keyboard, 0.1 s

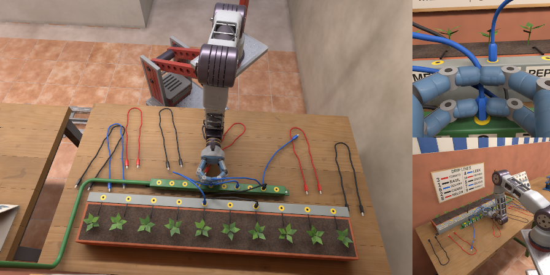R 29 866 292, -7 1 -100, -100 1 7, 0, tips 19 -6 129, 18 4 129, -18 11 130, -18 -12 129. Base. Camera 939, 1 87 49, 100 -1 0

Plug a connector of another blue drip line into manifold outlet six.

> f2
